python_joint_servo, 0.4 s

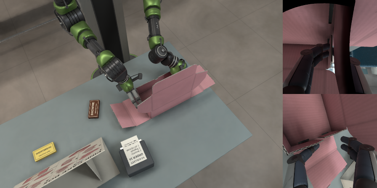R joints -5 -4 96 15 -89 12, 525 -146 74, 65 13 -75, 75 -26 61, 56, tips 0 -37 146, 12 36 146, -12 36 147. L joints -28 3 71 -63 -69 -28, 577 110 36, 72 -2 -70, 8 100 5, 0, tips 0 7 144, 12 -7 146, -12 -7 146. Torso joints 728. Base. Camera 944 -358 1004, -42 23 -87, 55 83 -4
right.servo_j([-0.082, -0.075, 1.670, 0.263, -1.552, 0.202])
right.gripper.move(0.056)
right.move_thumb(0.000, -0.037, 0.146)
right.move_index(0.012, 0.036, 0.146)
right.move_middle(-0.012, 0.036, 0.147)
left.servo_j([-0.489, 0.052, 1.241, -1.106, -1.197, -0.484])
left.gripper.move(0.000)
left.move_thumb(0.000, 0.007, 0.144)
left.move_index(0.012, -0.007, 0.146)
left.move_middle(-0.012, -0.007, 0.146)
torso.move(0.728)
base.move(0.000, 0.000, 0.000)

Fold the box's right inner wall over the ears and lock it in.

right.servo_j([-0.085, -0.069, 1.664, 0.267, -1.551, 0.202])
right.move_thumb(0.000, -0.036, 0.146)
right.move_index(0.012, 0.035, 0.147)
right.move_middle(-0.012, 0.037, 0.147)
left.servo_j([-0.495, 0.059, 1.203, -1.138, -1.190, -0.425])
left.move_thumb(0.000, -0.017, 0.130)
left.move_index(0.012, 0.012, 0.136)
left.move_middle(-0.012, 0.012, 0.136)
